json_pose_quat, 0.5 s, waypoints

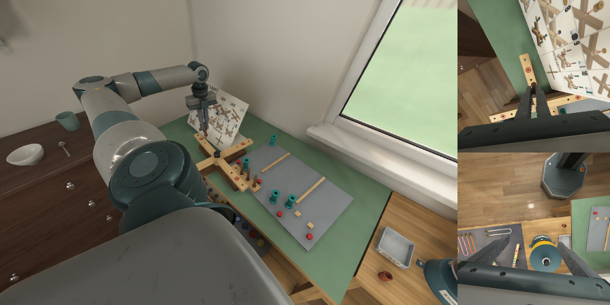R 603 -302 391, 0 0 -100, 0 100 0, 128. L 306 734 182, 0 -1 -100, 100 -1 0, 11. Base. Head 62 45. Camera 92 73 690, 33 62 -71, 88 -47 0
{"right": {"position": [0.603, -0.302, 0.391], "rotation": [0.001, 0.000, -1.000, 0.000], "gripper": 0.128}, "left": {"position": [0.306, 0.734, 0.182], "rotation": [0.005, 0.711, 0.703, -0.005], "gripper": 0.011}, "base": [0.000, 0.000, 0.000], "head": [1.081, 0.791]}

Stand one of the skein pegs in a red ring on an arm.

{"right": {"position": [0.603, -0.303, 0.391], "rotation": [0.000, 0.000, -1.000, 0.000]}, "left": {"position": [0.290, 0.776, 0.156], "rotation": [0.000, 0.684, 0.730, -0.001], "gripper": 0.000}}
